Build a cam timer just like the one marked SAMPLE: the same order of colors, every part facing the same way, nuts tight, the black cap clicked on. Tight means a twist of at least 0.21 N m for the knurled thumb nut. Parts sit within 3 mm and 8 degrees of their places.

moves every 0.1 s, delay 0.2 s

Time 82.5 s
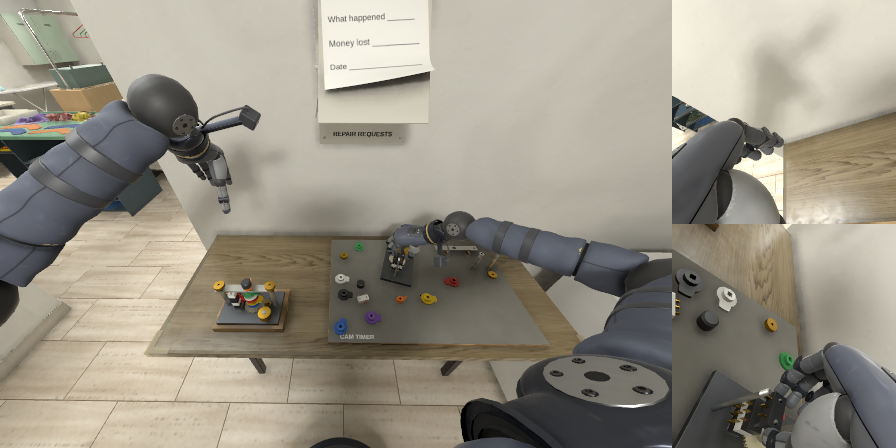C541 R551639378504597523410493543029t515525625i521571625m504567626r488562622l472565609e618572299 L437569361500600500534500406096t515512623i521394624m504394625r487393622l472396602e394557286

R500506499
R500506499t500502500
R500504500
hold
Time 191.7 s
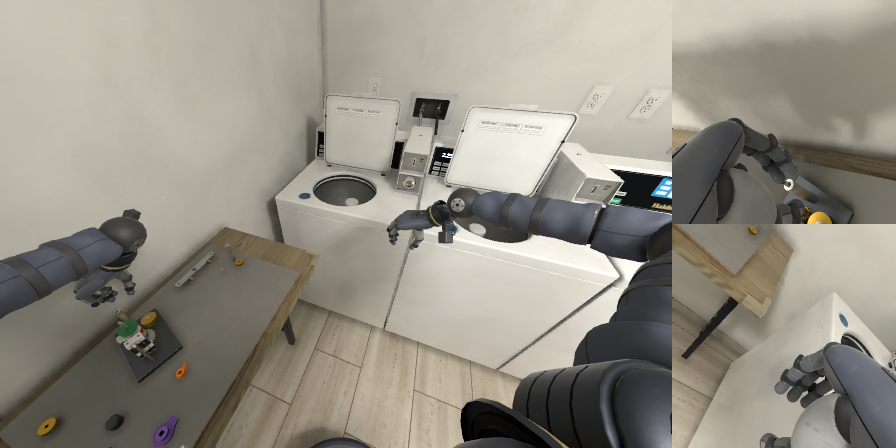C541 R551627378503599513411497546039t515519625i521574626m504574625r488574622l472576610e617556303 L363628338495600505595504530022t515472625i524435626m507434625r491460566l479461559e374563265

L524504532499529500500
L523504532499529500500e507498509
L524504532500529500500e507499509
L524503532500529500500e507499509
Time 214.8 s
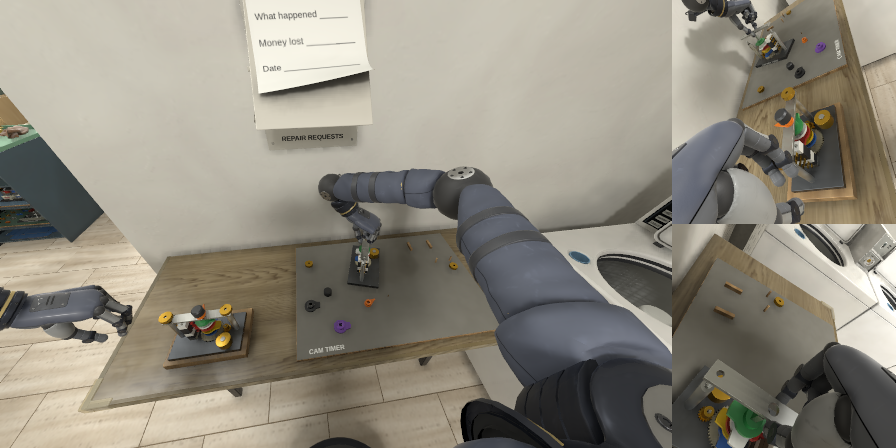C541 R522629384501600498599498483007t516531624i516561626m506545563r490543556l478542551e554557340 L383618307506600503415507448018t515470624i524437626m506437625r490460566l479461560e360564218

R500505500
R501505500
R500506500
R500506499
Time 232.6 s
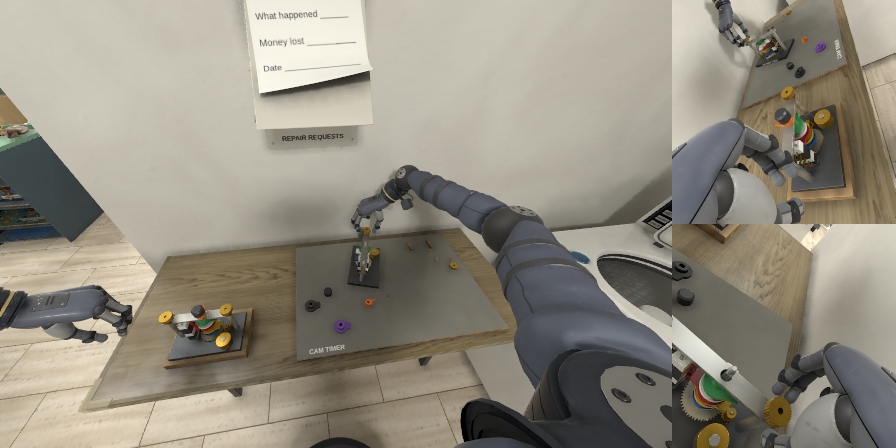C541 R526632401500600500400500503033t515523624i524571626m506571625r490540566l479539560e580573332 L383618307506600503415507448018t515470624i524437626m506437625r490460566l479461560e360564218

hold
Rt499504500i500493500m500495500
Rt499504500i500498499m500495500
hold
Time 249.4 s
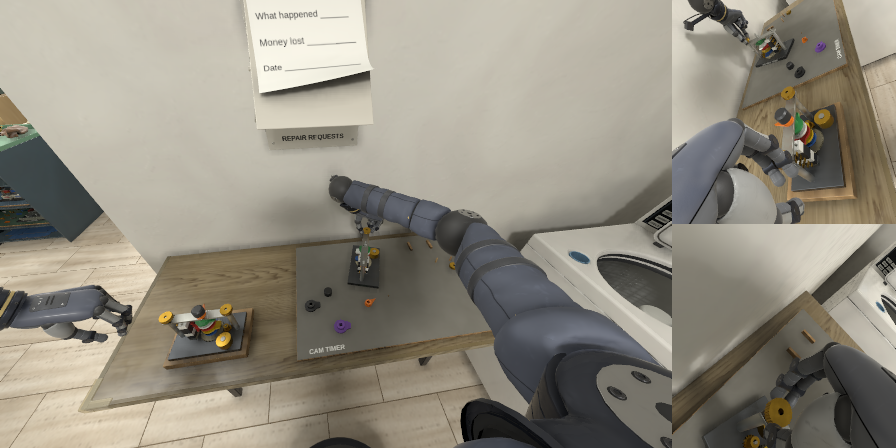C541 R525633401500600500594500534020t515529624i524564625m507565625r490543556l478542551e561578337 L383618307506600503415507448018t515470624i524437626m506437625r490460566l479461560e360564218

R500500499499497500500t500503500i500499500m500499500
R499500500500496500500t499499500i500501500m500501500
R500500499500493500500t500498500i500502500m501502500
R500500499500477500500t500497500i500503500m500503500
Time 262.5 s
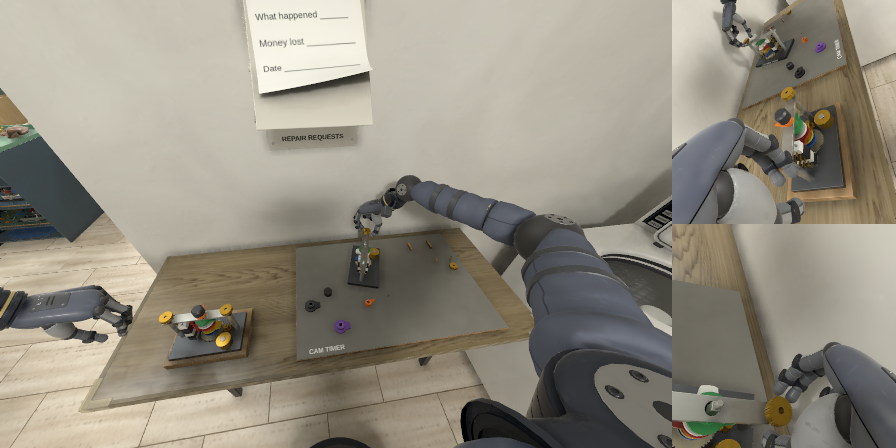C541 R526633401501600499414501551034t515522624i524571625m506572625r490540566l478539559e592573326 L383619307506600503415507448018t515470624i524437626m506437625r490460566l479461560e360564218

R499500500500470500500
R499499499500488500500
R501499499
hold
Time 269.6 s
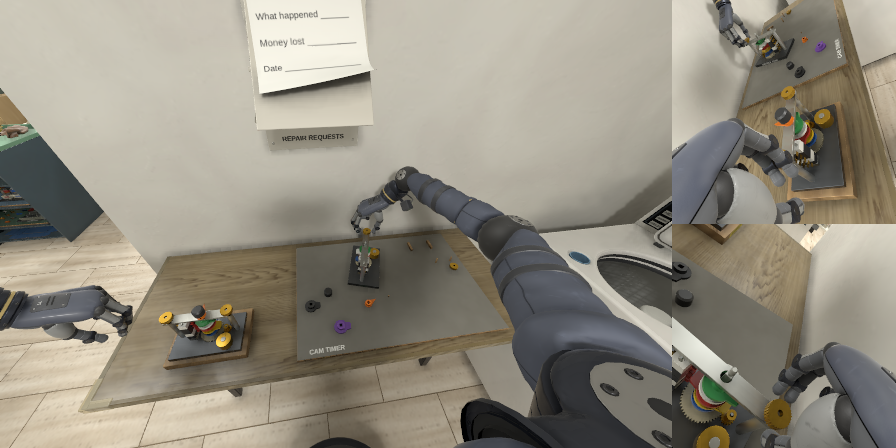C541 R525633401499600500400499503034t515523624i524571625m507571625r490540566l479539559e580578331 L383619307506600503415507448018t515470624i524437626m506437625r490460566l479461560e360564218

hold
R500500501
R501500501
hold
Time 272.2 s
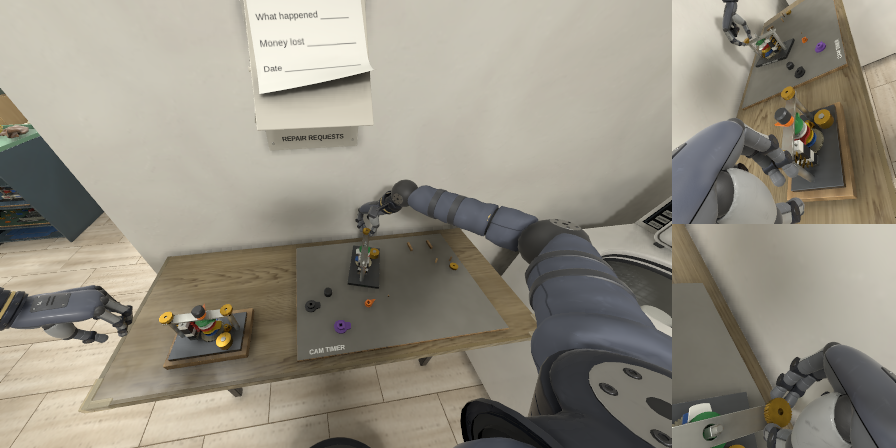C541 R526633401500600499442501582021t515529624i524565625m507565626r490541558l478541552e594574324 L383619307506600503415507448018t515470624i524437626m506437625r490460566l479461560e360564218

R500500499500543499500
R500500499500546499500r500502499l500500499
R499500499500550499500e467507516
R499500499500552499500
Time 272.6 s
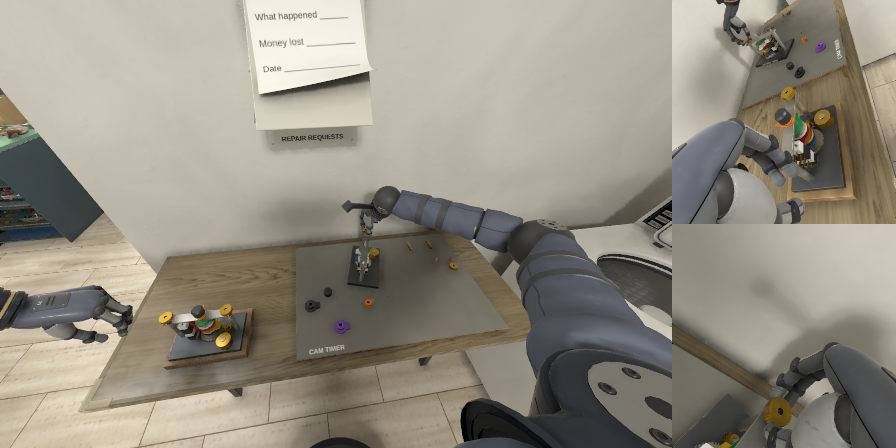C541 R525633401499600499500501600021t515529624i524565625m507565626r490542556l478542551e591576326 L383619307506600503415507448018t515470624i524437626m506437625r490460566l479461560e360564218

R499500500500552499500
R499500500499552499500e451506514
R499500500499551499500
R499500499499538499500
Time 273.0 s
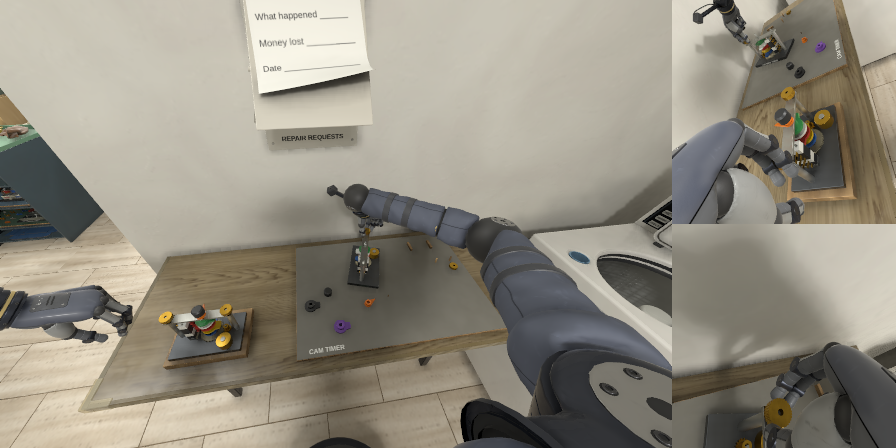C541 R525633401499600500570501571021t515528624i524564625m507565626r490543556l478542551e575580333 L383619307506600503415507448018t515470624i524437626m506437625r490460566l479461560e360564218

R499500499499517499500
hold
hold
R500500499500500500500t503512497i499495499
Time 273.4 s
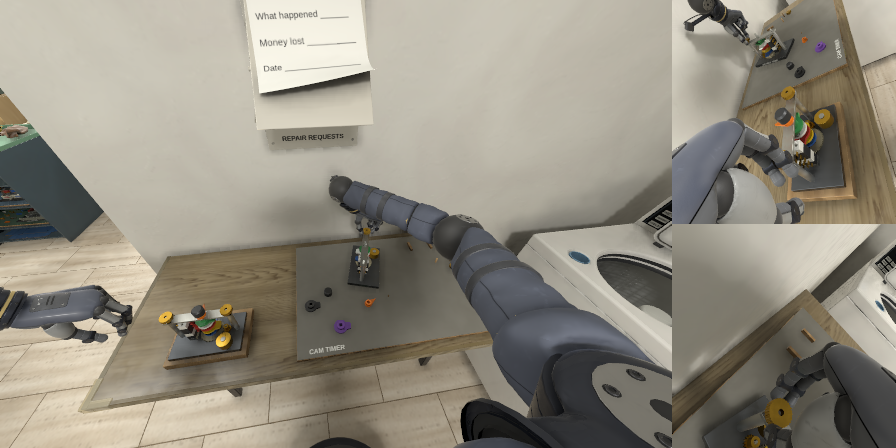C541 R525633401500600500594500534021t514528624i524564625m507565626r490543556l478542551e560581336 L383619307506600503415507448018t515470624i524437626m506437625r490460566l479461560e360564218

R499500499500499500500t501506499i500498500m500496499
R499500499500497500500t499500500i500500499m500501500
R500500499500496500500t499498500i500501500m500501500
R500500500500493500500t500497500i500502500m500502500
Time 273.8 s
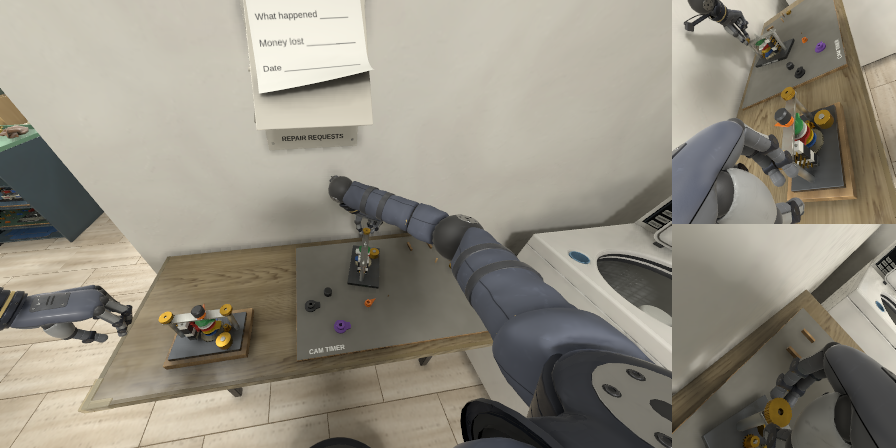C541 R525633401500600500594500535022t515528624i524565625m507565626r490543556l478542551e559581336 L383618307506600503415507448018t515470624i524437626m506437625r490460566l479461560e360564218

R500500500500477500500t500496500i500503500m500503500
R501500499500459500500t500496500i500504500m500506499r500498502l501499502e542494492
R502499499500451501500r500499504l500499503
R502499499500450501500m500502499r500498507l501498506
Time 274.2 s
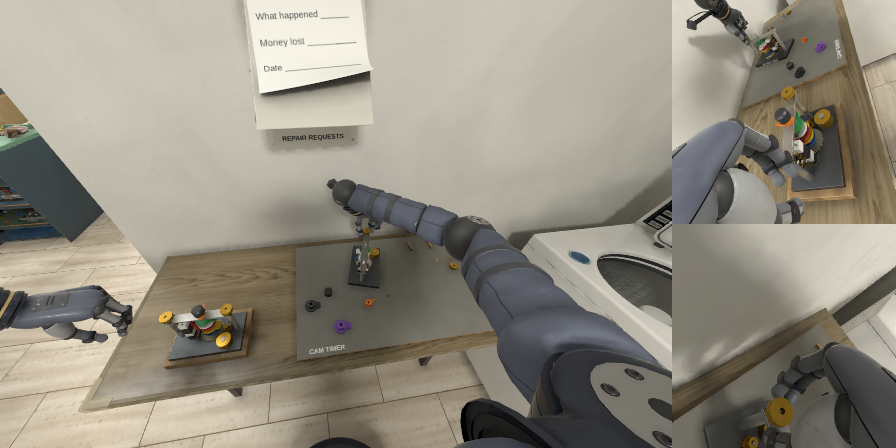C541 R525633401500600500581500559029t515524624i524568625m507569626r490543556l478541551e565581335 L383619307506600503415507448018t515470624i524437626m506437625r490460566l479461560e360564218

R501500499500450500500l500500504
R500500500500450500500r500500503l500500502e537490484
R500500500500450501500t501500500r500500502l500500502
R501499500500452501500r500500502e523489489
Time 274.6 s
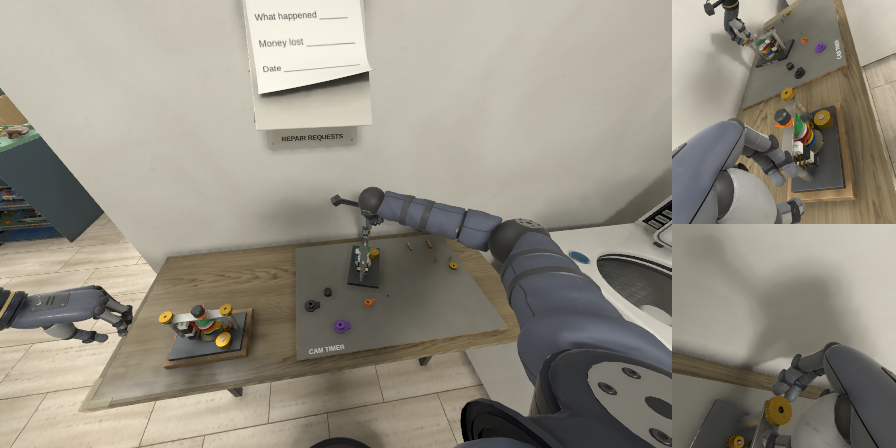C541 R525634400501600499517501599034t514523624i524571625m507572625r490541563l478540556e584578329 L383618307506600503415507448018t515470624i524437626m506437625r490460566l479461560e360564218

R502499501500457501500
R502499502500463501500r500500502l501500501
R501499502500465501500r500499501
R501499502500466501500r500499501l500500501
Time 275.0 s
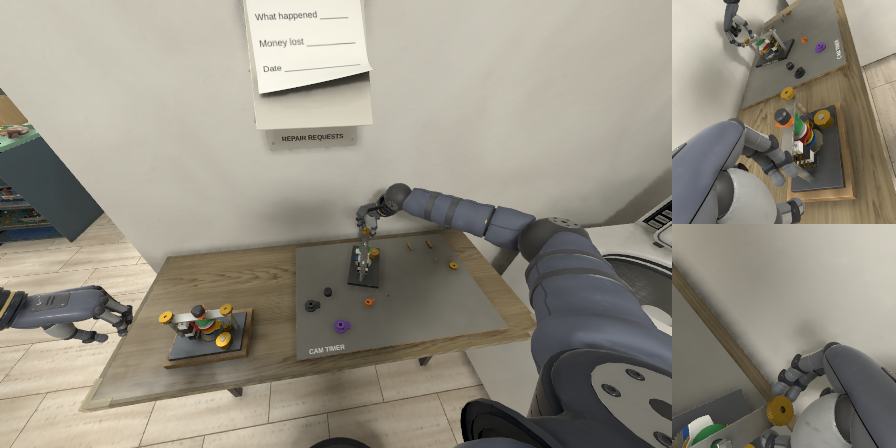C541 R525633400501600499450501586034t515523624i524571625m507572625r490541565l478540558e594574325 L383618307506600503415507448018t515470624i524437626m506437625r490460566l479461560e360564218

R500499501500466501500
R500500500500464501500
R501500501500460500500e474505513
R500500501500459500500
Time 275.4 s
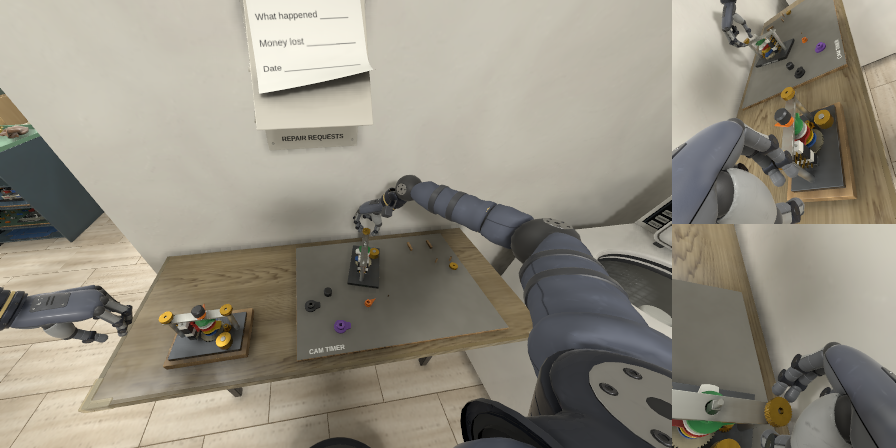C541 R526633401501600499413501549034t515523624i524571625m507572625r490540566l478540559e592575326 L383618307506600503415507448018t515470624i524437626m506437625r490460566l479461560e360564218

R499499500500471501500
hold
R501499500501498499500
hold
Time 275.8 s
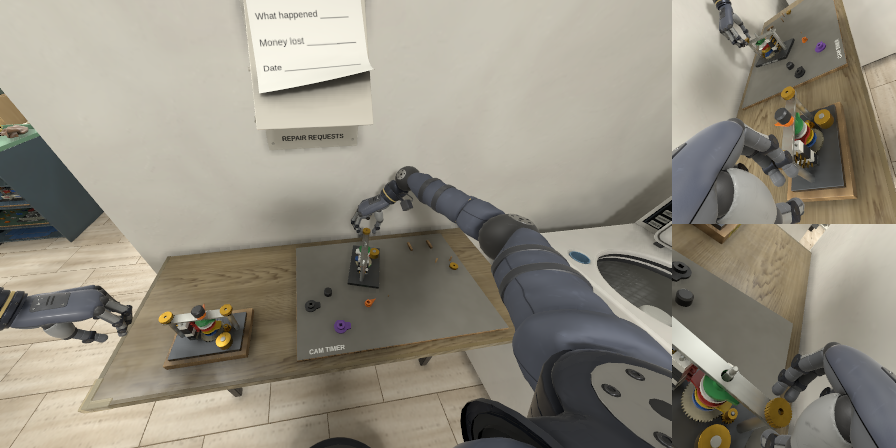C541 R526633401500600499400500503034t515523624i524571625m507572625r490540566l478540559e580577331 L383619307506600503415507448018t515470624i524437626m506437625r490460566l479461560e360564218

R500500500500500500500t500502500i500498500m499498500
Rt500505500i500495500m499490500
hold
Rt500504500i500495500m500496500
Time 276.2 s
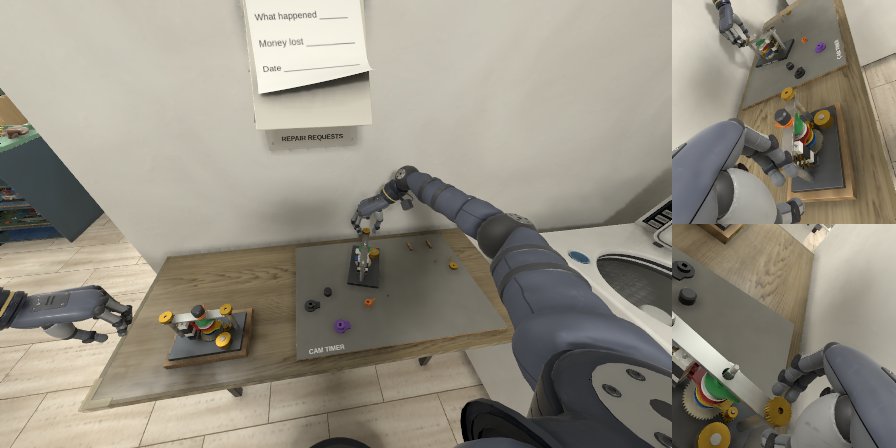C541 R526633401500600500400500502031t515524624i524570625m506571625r490540566l478540559e579577332 L383618307506600503415507448018t515470624i524437626m506437625r490460566l479461560e360564218

R501500499t500504500i500496500m500501500
Rt500504499i499498499m500498499
Rt501508498i499497499m500494498r500500497l501500498
Rt501508498i499496499
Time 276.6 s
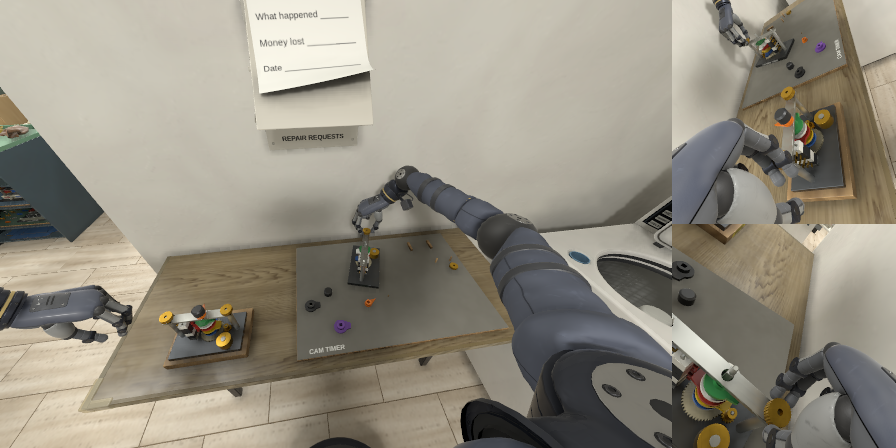C541 R526633401500600500400500502023t515528625i524565626m506566625r490540566l478540559e579577332 L383618307506600503415507448018t515470624i524437626m506437625r490460566l479461560e360564218

R501500500500501500500t501508498i499494499m500493498r500500497l501501497
R501500500500516499500r500500497
R502500499500534499500r500500497l500500498
R502500499500540500500t501510497r500500497l500500498e534491484
R502500499500538501500t501511497i499494498r500500497l500500498
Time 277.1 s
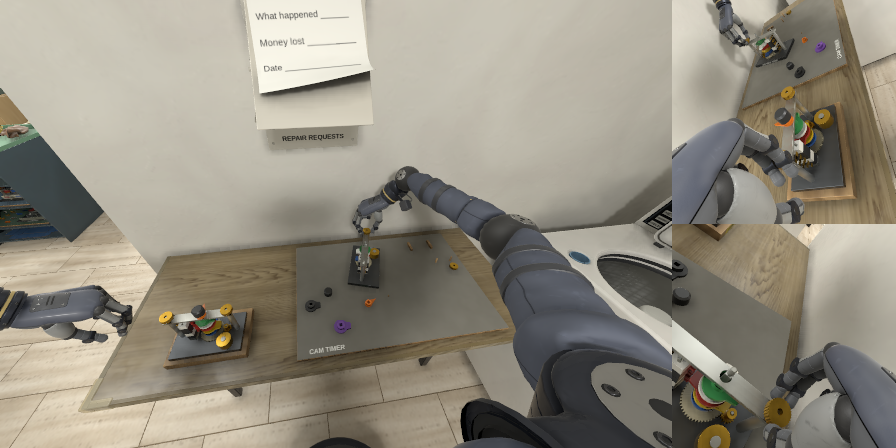C541 R526633401501600500401501512021t515528624i524565625m506564625r490540562l479540556e583577330 L383619307506600503415507448018t515470624i524437626m506437625r490460566l479461560e360564218

R501500499500536500500t502512497i499493498m500492497l500501498
R501500499500535500500m500491497r500501498l500501498
R501500498500535500500l500501498
R500501498500536500500r500501498
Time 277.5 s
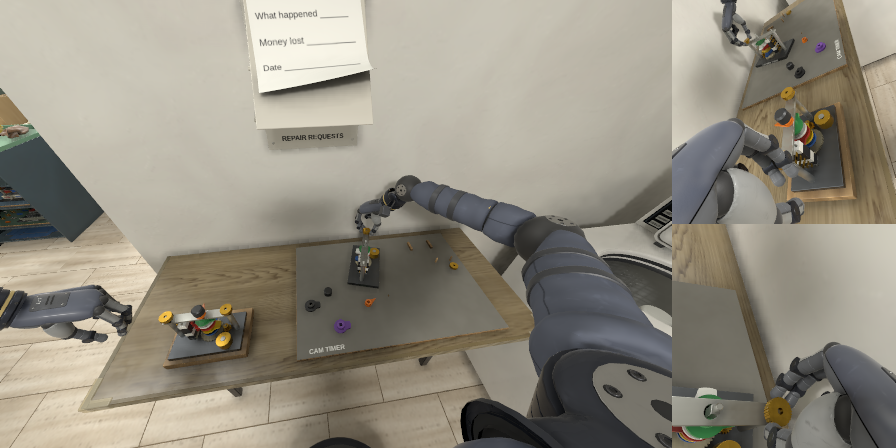C541 R526633401501600499424501565021t515529624i524565625m506565625r490540559l479541553e593573325 L383618307506600503415507448018t515470624i524437626m506437625r490460566l479461560e360564218

R500501498500539500500t501511497r499501499
R500500498500542499500
R500501499500545499500r499501499
R499501499500549499500
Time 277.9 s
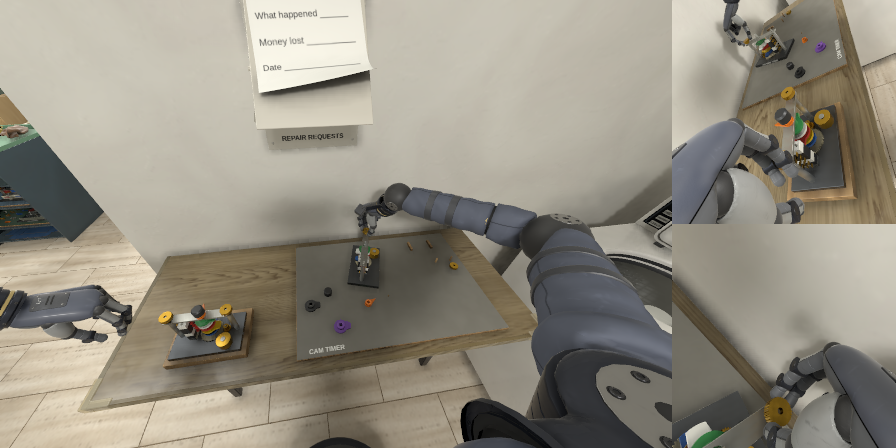C541 R526633401500600499470501595021t516529624i524565626m506565626r490541557l478542551e594572325 L383618307506600503415507448018t515470624i524437626m506437625r490460566l479461560e360564218

R499500499500552499500
R499500500500552499500
R500500500499552500500e453506515
R500500500499552500500
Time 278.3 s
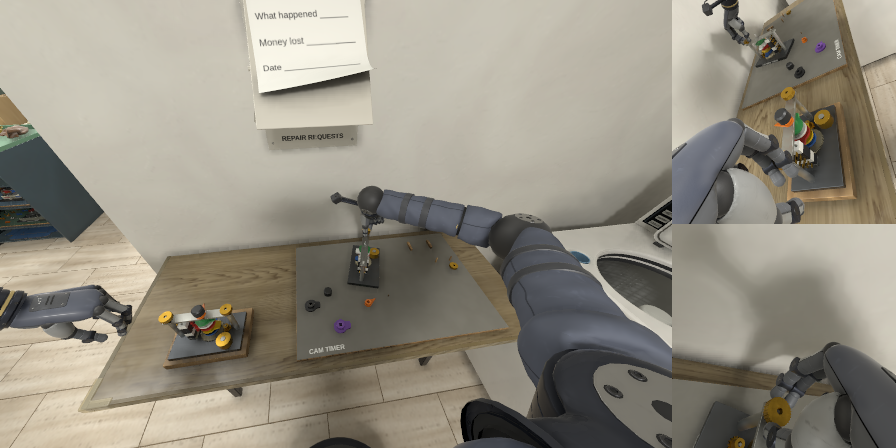C541 R525633401499600500541501591021t516529624i524565626m507564625r490542556l478542551e581576331 L383618307506600503415507448018t515470624i524437626m506437625r490460566l479461560e360564218

R499500500500544499500
R499500499500524499500
hold
hold
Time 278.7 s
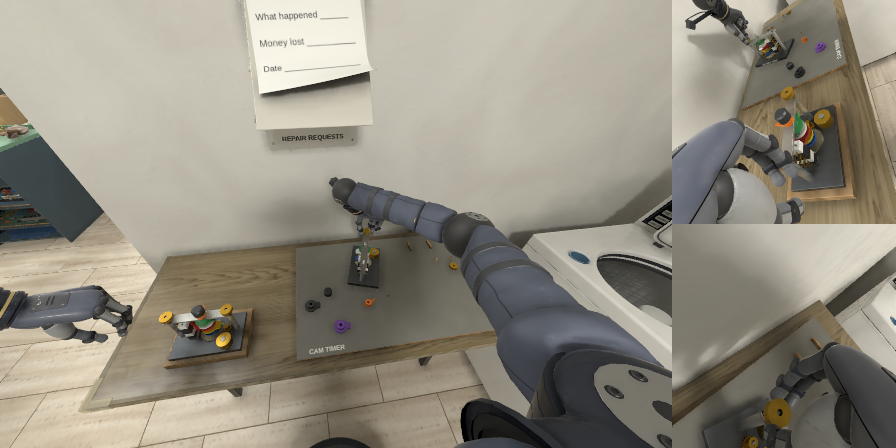C541 R526633401499600500592501539021t515528624i524564625m506563625r490542556l478542551e562580336 L383619307506600503415507448018t515470624i524437626m506437625r490460566l479461560e360564218

Rt501509498i499496499m499495498r500501499
Rt500505499i500498499m500497499r500501500
R499500500500498500500t500501500i500499500m500499500r500499500
R499500500500496500500t500499500i500501500m500501500r500499500
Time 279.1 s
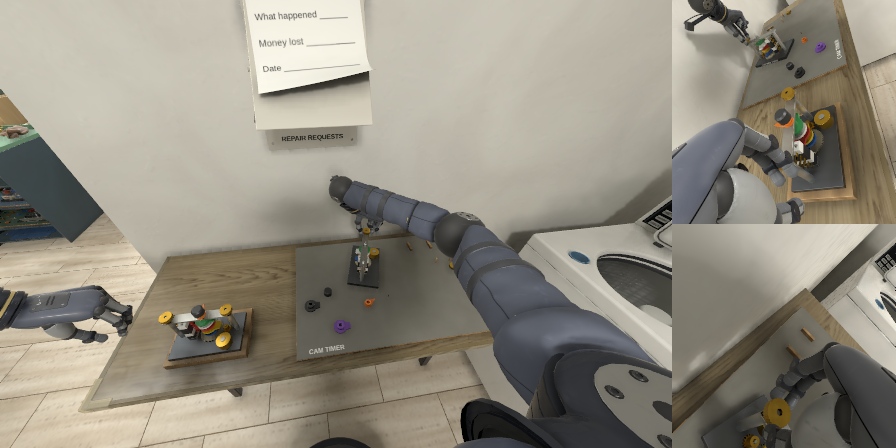C541 R525633401499600500594501534021t516528624i524564625m506563625r490542556l478542551e560580336 L383619307506600503415507448018t515470624i524437626m506437625r490460566l479461560e360564218

R500500499500496500500t500497500i500502500m500502500
R500500500500489500500t500496500i500503500m500503500
R500500500500471500500t500495500i500505500m500506500r500500501l500499501e529494496
R501500499500456500500t500497500m500506500r500499504l500500503
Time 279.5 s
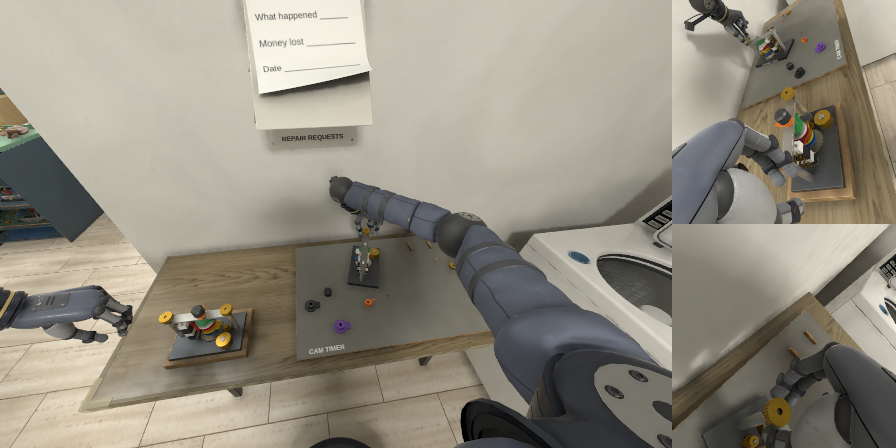C541 R525633401499600500593501538025t516526624i524567626m506565626r490541556l478542551e561580336 L383618307506600503415507448018t515470624i524437626m506437625r490460566l479461560e360564218

R502500499500450500500l500499504
R502500499500450500500m500501500r500499506
R501500499500450501500l501498504
R501500500499450501500r500500504e536489484
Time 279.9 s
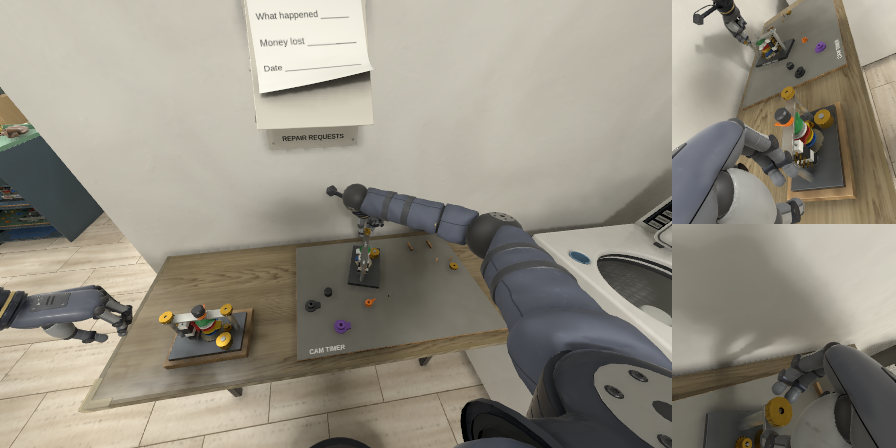C541 R525633401500600499556500583034t515522624i524571626m506572626r490541560l478541554e577577333 L383618307506600503415507448018t515470624i524437626m506437625r490460566l479461560e360564218

R501500500500451501500r500500502l501499503
R501499500500453501500r500500502e520489490
R501499501500459501500
R501499502501464501500t499500500
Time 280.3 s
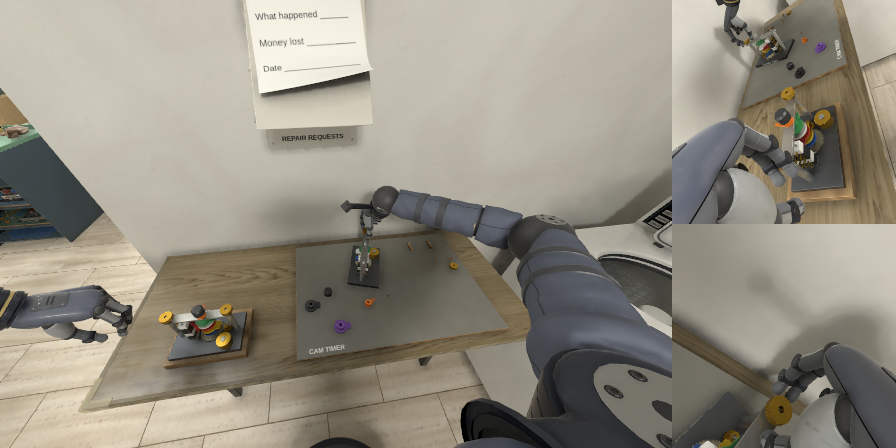C541 R525633400501600499483502599035t516522624i524572626m506572626r490540565l479539558e592574326 L383618307506600503415507448018t515470624i524437626m506437625r490460566l479461560e360564218

R501500502501465501500
R501499502500465501500
R501499501500465501500
R500500500500464500500
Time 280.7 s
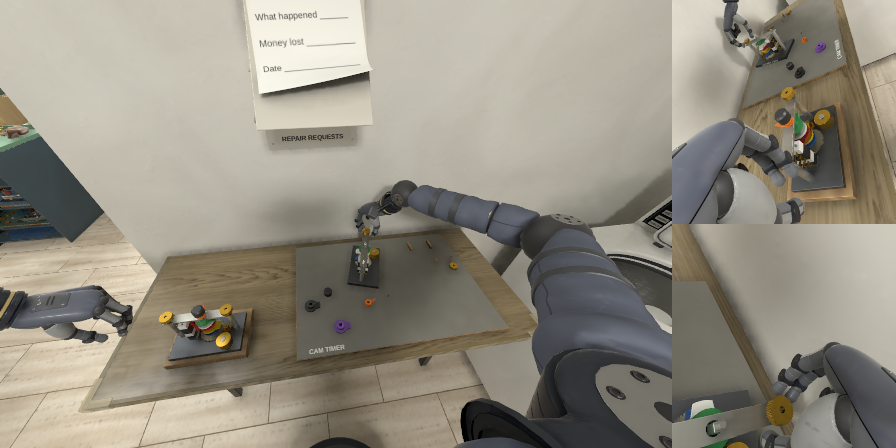C541 R526633400501600500431501572035t515522624i524572626m506572626r490540566l479539559e594572325 L383619307506600503415507448018t515470624i524437626m506437625r490460566l479461560e360564218

R500501500500460500500
R500500501500461500500
R499499500500476500500
R499499500
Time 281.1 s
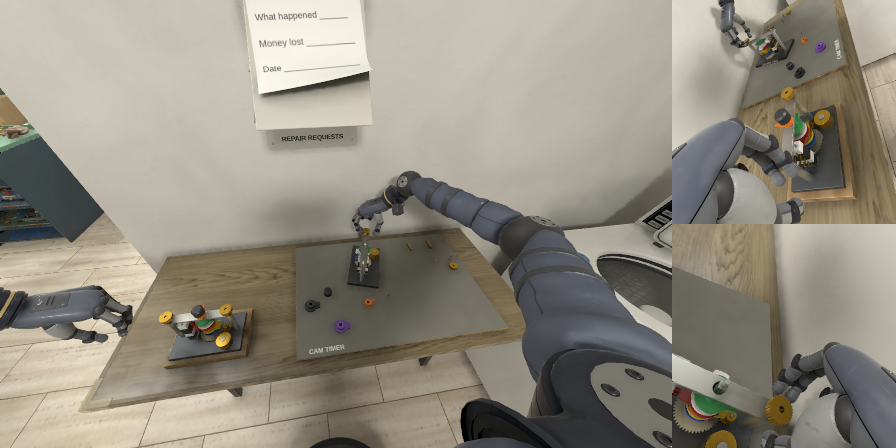C541 R526633401501600500403501524035t515522624i524572626m506572626r490540566l479539559e585576329 L383619307506600503415507448018t515470624i524437626m506437625r490460566l479461560e360564218

hold
hold
hold
Ri499498500m500498500
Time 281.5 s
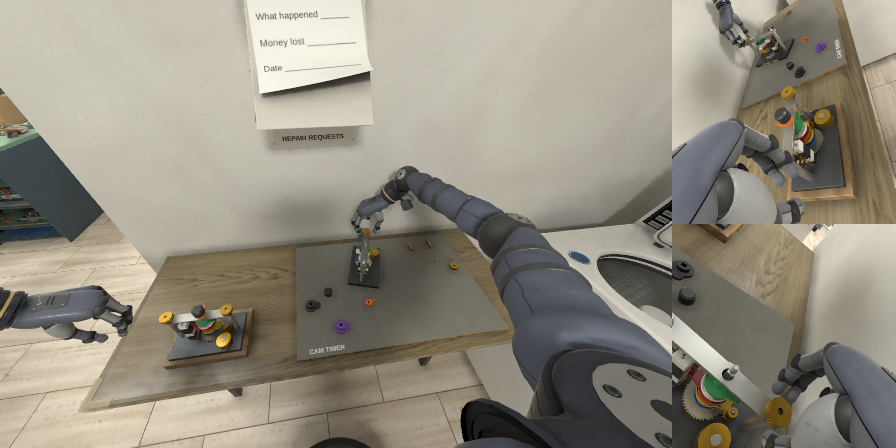C541 R526633401501600500400501503035t515522624i524572626m506572626r490540566l479539559e580577332 L383619307506600503415507448018t515470624i524437626m506437625r490460566l479461560e360564218

Rt500509500i499490500m500490500
Rt500511500i500487500m500487500
Rt500511500i500491499m500492499
Rt501505498i499496498m500497497
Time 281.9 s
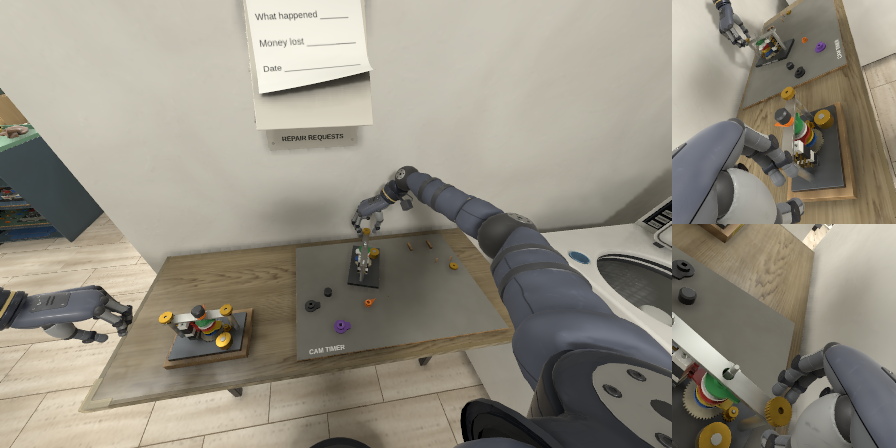C541 R526633401501600500400501503029t515524624i524568626m506568626r490540566l479539559e579577332 L383619307506600503415507448018t515470624i524437626m506437625r490460566l479461560e360564218

Rt502517494i498492496m500492495r500501498l500501498
Rt503528488i497486494m499486493r500500497l501500497
R501500500501512500500t503529488i498484494m499485493r500500497l501500497
R501500500501531500500t503529488i497482494m499483493r500500497l501500498
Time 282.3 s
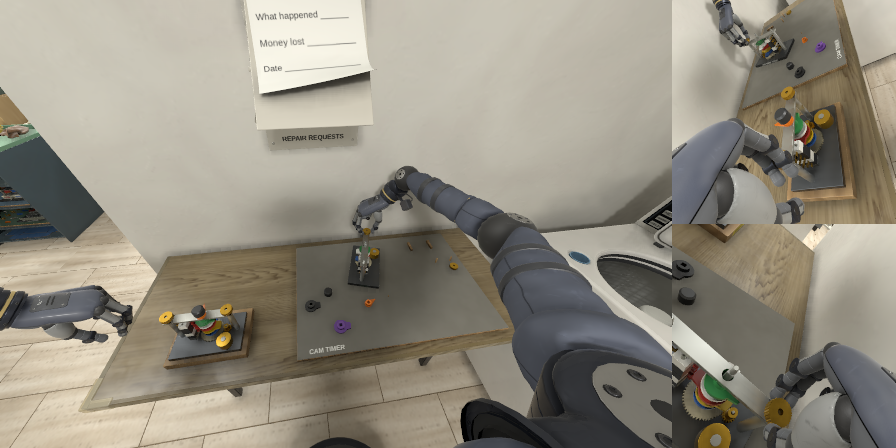C541 R526633401501600500400501503020t515529624i524564625m506565625r490540565l479539559e579577332 L383619307506600503415507448018t515470624i524437626m506437625r490460566l479461560e360564218

R501499499500540501500r500500497l500500498
R501500499500538501500r500500497l500500498
R501500500500536501500r500500497l500500498e519488491
R500500499500535500500
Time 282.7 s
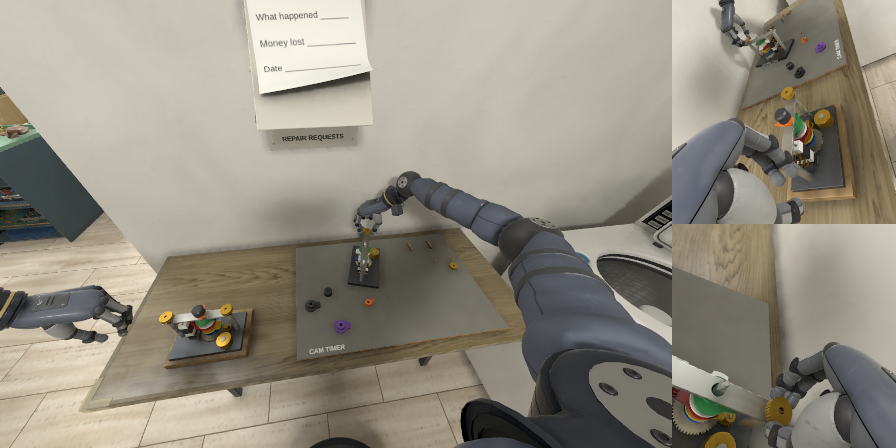C541 R526633401501600500408501540018t515531624i524564625m505564625r490540561l479539555e589576327 L383619307506600503415507448018t515470624i524437626m506437625r490460566l479461560e360564218

R500500499500535500500r500501498l500501498
R500500499500535500500
R500500499500537499500
R500500499500542499500r500501499l500501499
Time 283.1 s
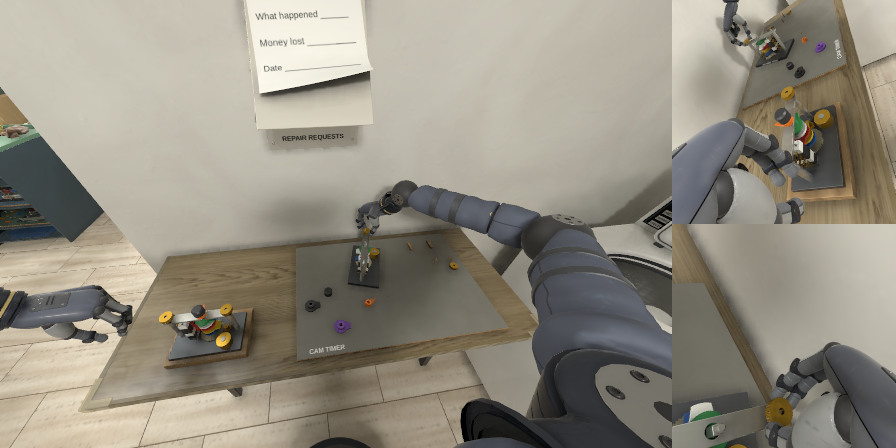C541 R526633400500600500442500581018t514531624i523564625m505564625r490540558l479540553e595572324 L383619307506600503415507448018t515470624i524437626m506437625r490460566l479461560e360564218

R500500500500545499500
R500500500500548499500
R500500500500551499500r499501499l500501499
R500500500500552500500
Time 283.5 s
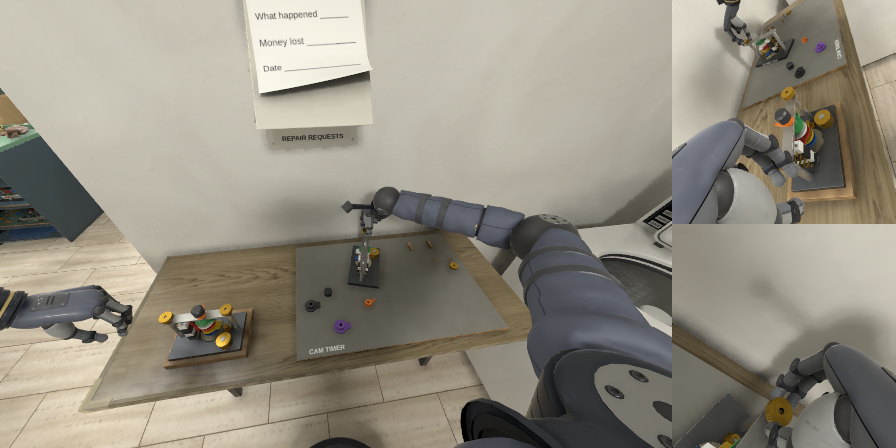C541 R525633401500600500500500600018t514531624i523564625m505564625r490541557l478541551e590574327 L383618307506600503415507448018t515470624i524437626m506437625r490460566l479461560e360564218

R500500500500552500500
R500500500499552499500e449505513
R501500499499547499500
R500499498500527499500t509529488i498485494r500501500
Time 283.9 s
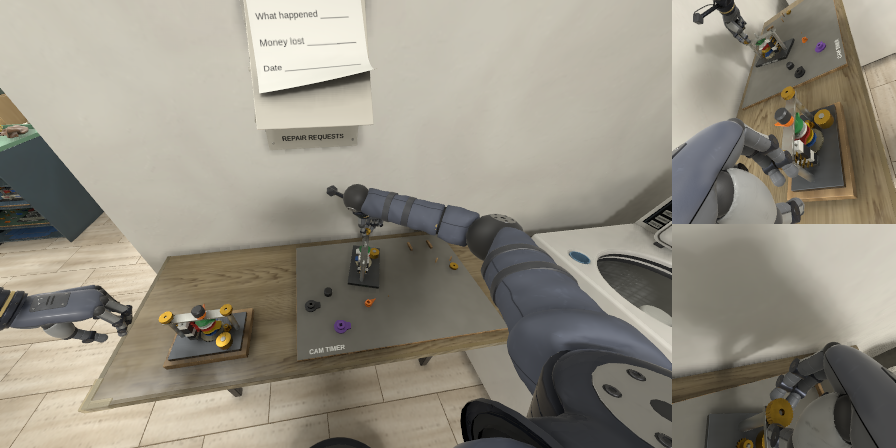C541 R525633401499600500571500571018t511530623i524563625m505564625r490542556l478542551e572579334 L383619307506600503415507448018t515470624i524437626m506437625r490460566l479461560e360564218

R500499497500509499500
R501499497t512529488m500482492
hold
Rt509521493i497489497m500488495
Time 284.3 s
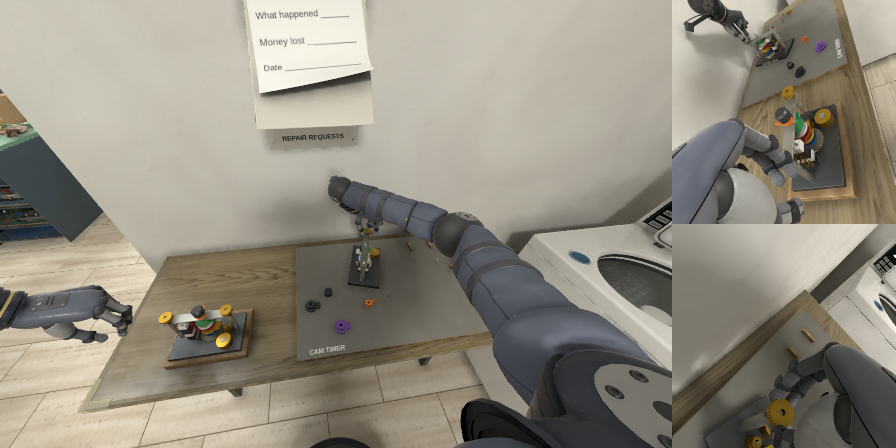C541 R525633401501600500594499533017t509531623i525561625m505565626r490543556l478542551e559580336 L383619307506600503415507448018t515470624i524437626m506437625r490460566l479461560e360564218

R500499499499498501500t502506499i498496499m500497499
R501499499500496501500t499499500i499500500m500501500
R501500499500496500500t499498500i499501500m500502500
R500500499500491500500t499497500i500503500m500503500
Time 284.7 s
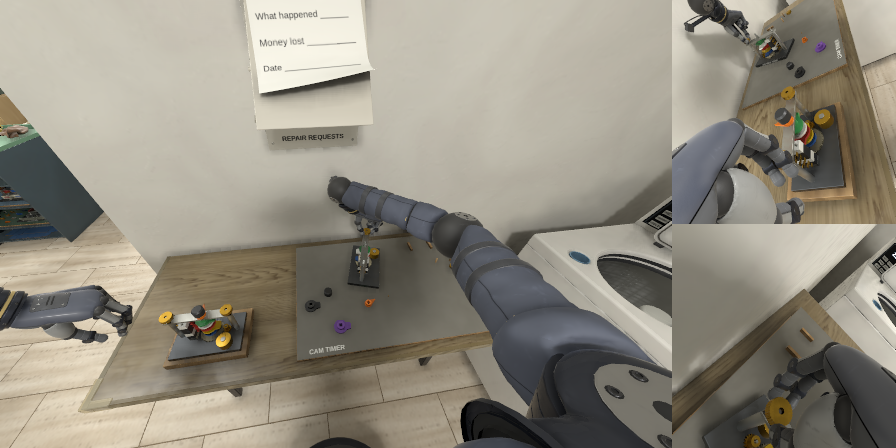C541 R525633401500600500594500534018t510531623i526563625m505565626r490543556l478542551e559580336 L383619307506600503415507448018t515470624i524437626m506437625r490460566l479461560e360564218

R500499500500472500500t500496500i500504500m500505500
R501500500500455500500t503494500i499506499m501506499r500500503l500499501e544493492
R501500499499448501500t504496501i498505500m501503500r500500504l501498505
R501500498499452501500t504498501m501501500r501496505l501497505
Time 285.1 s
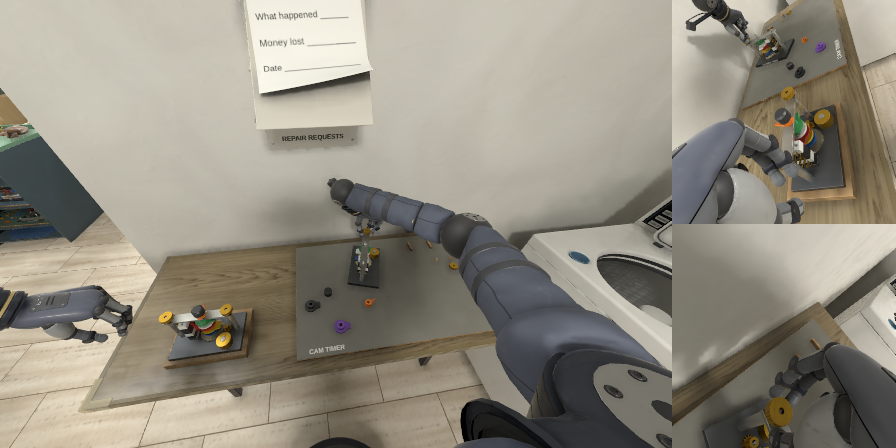C541 R525633401501600500585499553026t509527623i526567626m505568626r490543556l478542551e566580335 L383619307506600503415507448018t515470624i524437626m506437625r490460566l479461560e360564218

R501500498500471501500r500498505l501499505
Rt502500500r500500503l500499504
R498499500501498500500r500501503l500500503
Rr500500502
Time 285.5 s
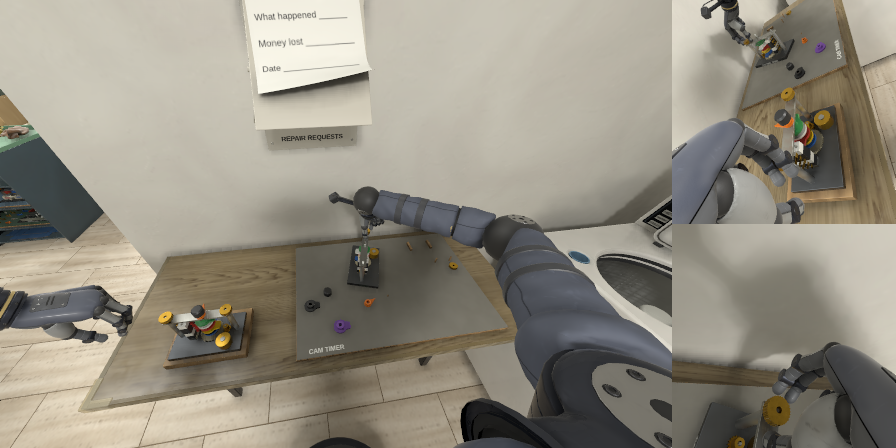C541 R525633401500600499536500593034t513522624i524572626m506572626r490540562l479539556e582577331 L382618307506600503415507448018t515470624i524437626m506437625r490460566l479461560e359564218

R500500500l501500501
Rr500499501
hold
R500500500
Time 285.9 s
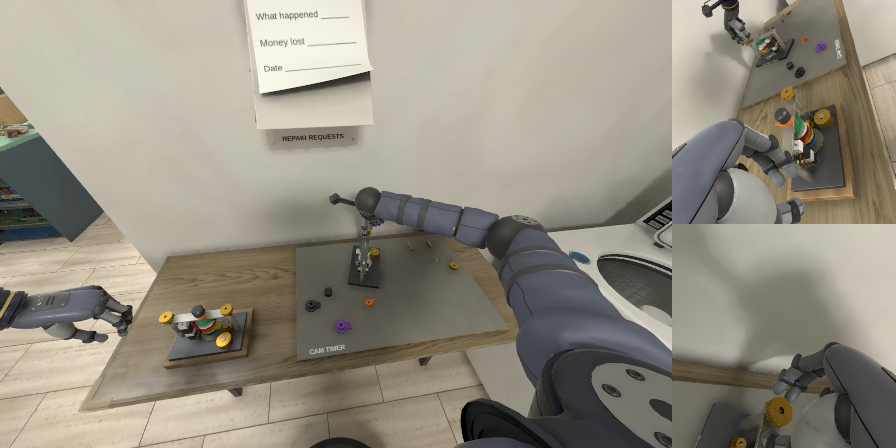C541 R525633400501600500535499594034t514523624i524572626m506572626r490541565l479539559e583577330 L383619307506600503415507448018t515470624i524437626m506437625r490460566l479461560e360564218

hold
hold
R501499499
hold
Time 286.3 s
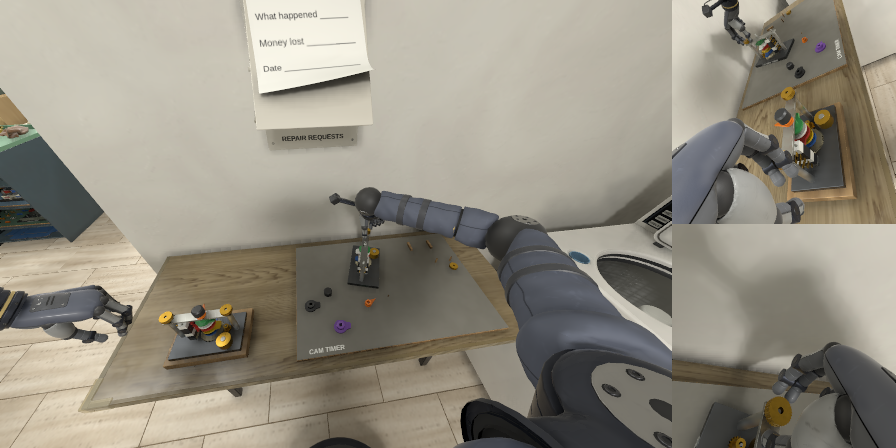C541 R525633400500600500535500594034t514523624i524572626m506572626r490540566l479539559e583577330 L383619307506600503415507448018t515470624i524437626m506437625r490460566l479461560e360564218

Ri500498500m500499500
Rt501509500i500490500m500490500
Rt501512500i500487500m500488500
R500500500t500511500i500491500m500489500
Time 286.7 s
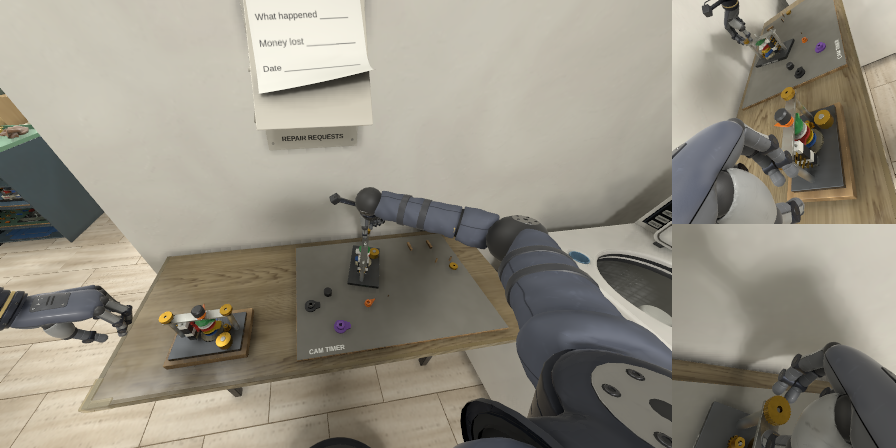C541 R525633400500600500535500594034t514523624i524571626m506571626r490540566l479539559e583577330 L383618307506600503415507448018t515470624i524437626m506437625r490460566l479461560e360564218

Rt500504498i499495498m500497498
R499501499499500500500t502517494i497491496m500493495r500501498l500501498
Rt503528488i497485494m499487492r500500497l500500497
R499500499500510501500t503528488i497484494r500500497l501500497
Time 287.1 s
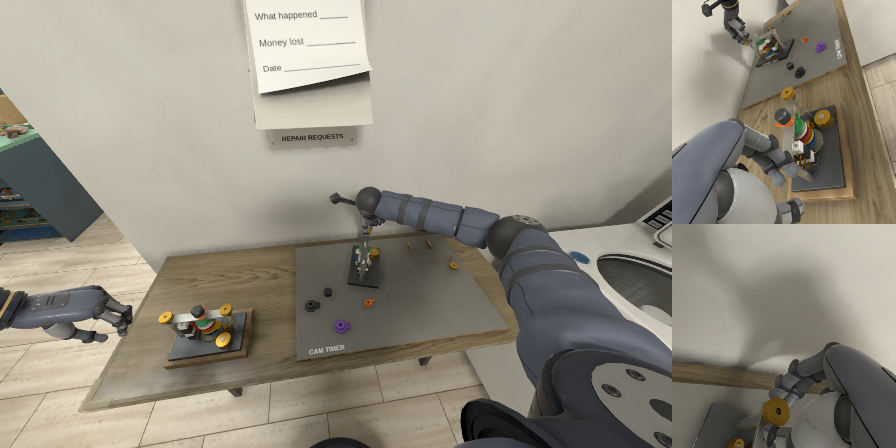C541 R526633401500600501535499594021t515528625i525565627m506564627r490540566l479539559e583577330 L383618307506600503415507448018t515470624i524437626m506437625r490460566l479461560e360564218

R499499499500526501500t503528488m499486494r500500497l501500498e480502508
R500499500499535500500t504525491i497485495m500487495r500500497l501501498
R500499500499538500500t507527489i497484494m500485493r500500497l500500498
R500499499500539500500t510528489m500484493r500500497l500500498
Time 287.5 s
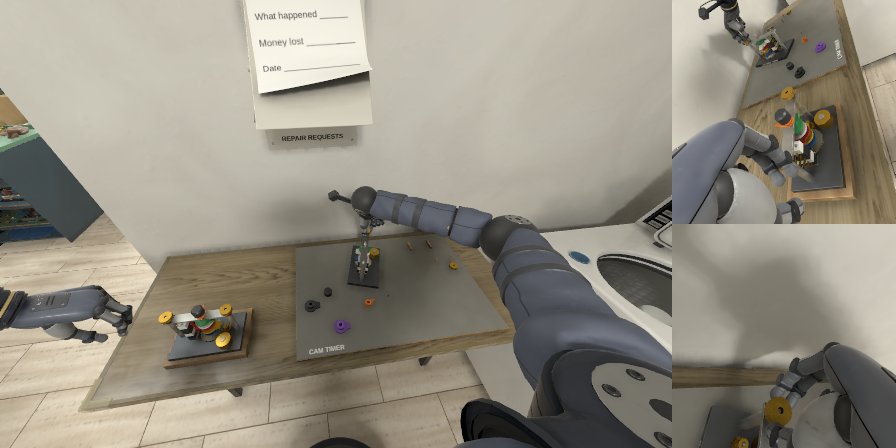C541 R525633400499600500552501586018t512531623i524564625m505565625r490540562l479539556e578577332 L383618307506600503415507448018t515470624i524437626m506437625r490460566l479461560e360564218

R499499499500538499500t512528489m500486494l500500498
R499499500500528499500t514527489r500501498l500501498e470499506
Rt516527489
R498498500501503500500
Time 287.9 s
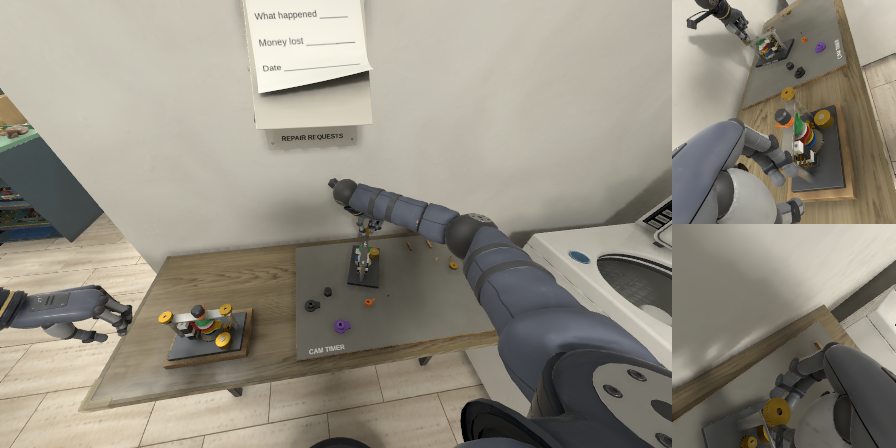C541 R525633401499600500590501544016t507532623i525563625m507563624r490540559l479540553e563580336 L383618307506600503415507448018t515470624i524437626m506437625r490460566l479461560e360564218

Rt516527489i497483494m499491496r499501499l500501499
R497499503t514525490i497483494m499493497
Rt507512497i498492498m500497499 L499501500
Rt499500500i499500500m501500500r501499501l500499501
